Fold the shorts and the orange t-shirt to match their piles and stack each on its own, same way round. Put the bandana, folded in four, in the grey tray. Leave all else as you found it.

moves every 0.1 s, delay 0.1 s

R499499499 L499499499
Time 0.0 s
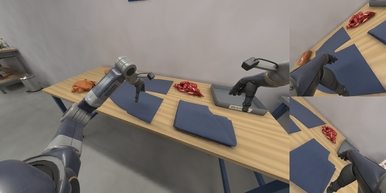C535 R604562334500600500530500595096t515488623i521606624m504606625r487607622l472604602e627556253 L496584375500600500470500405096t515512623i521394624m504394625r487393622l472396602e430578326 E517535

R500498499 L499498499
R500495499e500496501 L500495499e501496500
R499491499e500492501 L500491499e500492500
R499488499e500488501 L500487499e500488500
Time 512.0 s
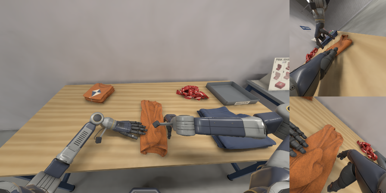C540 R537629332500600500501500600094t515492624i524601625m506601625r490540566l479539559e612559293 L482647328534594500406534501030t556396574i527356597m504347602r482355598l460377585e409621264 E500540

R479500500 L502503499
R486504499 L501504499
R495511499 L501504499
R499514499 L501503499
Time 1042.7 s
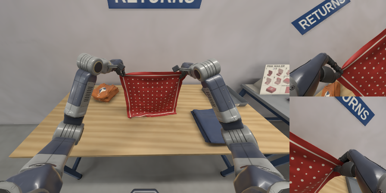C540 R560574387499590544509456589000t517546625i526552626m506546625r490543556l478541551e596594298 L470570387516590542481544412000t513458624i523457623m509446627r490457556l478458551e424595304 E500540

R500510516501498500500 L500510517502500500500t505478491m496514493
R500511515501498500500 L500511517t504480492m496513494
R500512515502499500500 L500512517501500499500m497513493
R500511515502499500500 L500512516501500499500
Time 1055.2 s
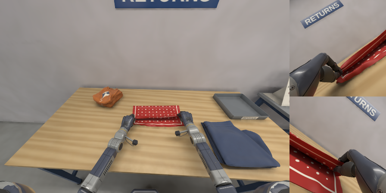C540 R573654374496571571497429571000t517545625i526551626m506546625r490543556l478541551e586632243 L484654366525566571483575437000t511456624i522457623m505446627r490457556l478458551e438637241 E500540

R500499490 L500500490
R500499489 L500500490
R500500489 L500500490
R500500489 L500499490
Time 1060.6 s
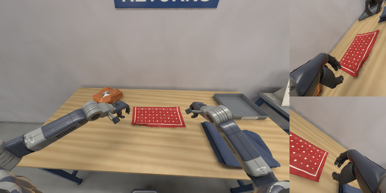C540 R581623354504598521515479597022t515528624i523566625m506565625r490540566l479539560e610613256 L472623353513597519446524419022t515472624i524435626m506435625r490459566l479461560e387585275 E500540

hold
hold
hold
R500500500
hold
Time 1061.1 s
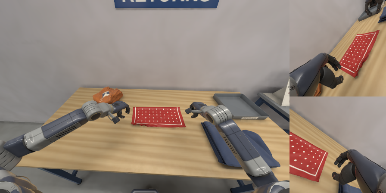C540 R581623354504598521515479597022t515528624i523566625m506565625r490540566l479539560e611613256 L472623353513597520446524419022t515472624i524435626m506435625r490459566l479461560e387585276 E500540

R500500499
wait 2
B500500499
R500499499 B502499492
B505498479
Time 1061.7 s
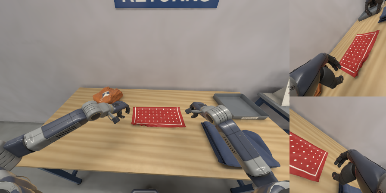C540 R581623354504598521515479597022t515528624i523566625m506565625r490540566l479539560e610613256 L472623353513597520446524419022t515472624i524435626m506435625r490459566l479461560e387585276 E500540

B508497466
B511495455
B514494445
B516493436
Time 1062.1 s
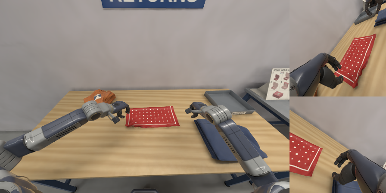C540 R581623355504598521515479597022t515528624i523566625m506565625r490540566l479539560e611613257 L472623353514597520446524419022t515472624i524435626m506435625r490459566l479461560e388585276 E500540

B517492430
B517491426
B517491424
B518491425
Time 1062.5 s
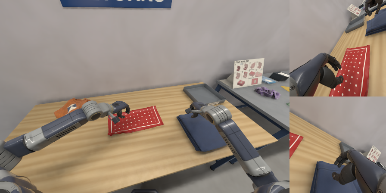C540 R581623354504598521515479597022t515528624i523566625m506565625r490540566l479539560e611613256 L472623353514597519446524419022t515472624i524435626m506435625r490459566l479461560e388585275 E500540

L500499499 B517492428
B516493433
B514494440
B512494450
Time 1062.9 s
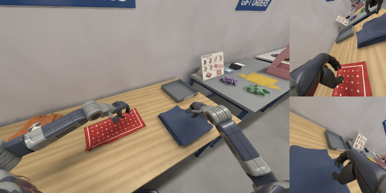C540 R581623354504598521515479597022t515528624i523566625m506565625r490540566l479539560e610613256 L472623353513597519446524419022t515472624i524435626m506435625r490459566l479461560e387585275 E500540

B510496461
B507497472
B503498485
hold
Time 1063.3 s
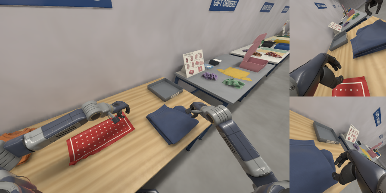C540 R581623354503598521515479597022t515528624i523566625m506565625r490540566l479539560e610613256 L472623353513597519446524419022t515472624i524435626m506435625r490459566l479461560e387585275 E500540

hold
hold
hold
hold
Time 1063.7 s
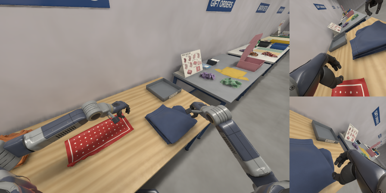C540 R581623354504598521515479597022t515528624i523566625m506565625r490540566l479539560e611613257 L472623353513597520446524419022t515472624i524435626m506435625r490459566l479461560e388585276 E500540

hold
hold
hold
hold
R500499499e501501503 L500499499e500501502
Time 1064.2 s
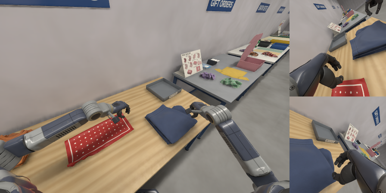C540 R581623354504598521515479597022t515528624i523566625m506565625r490540566l479539560e610613256 L472623353513597520446524419022t515472624i524435626m506435625r490459566l479461560e387585276 E500540

Re503503505 Le500502503
Re504505507 Le499504503
R500498499e505506509 L500498499e499505503
Re506506510 Le499506504
